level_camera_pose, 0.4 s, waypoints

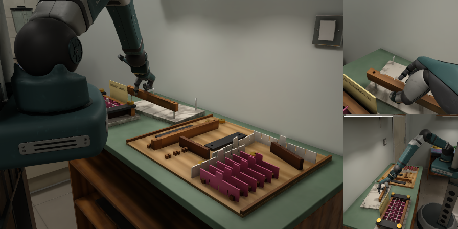R -136 335 1267, -36 87 34, 69 1 72, 23, tips 15 20 124, 15 73 125, 7 44 74. Base. Camera 1254, 0 33 94, 100 1 0
R466584567464587534569501572023t500500500i500500500m500500500 B500500500

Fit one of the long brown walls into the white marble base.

R466584566464587534569501572022t500503500i500497500
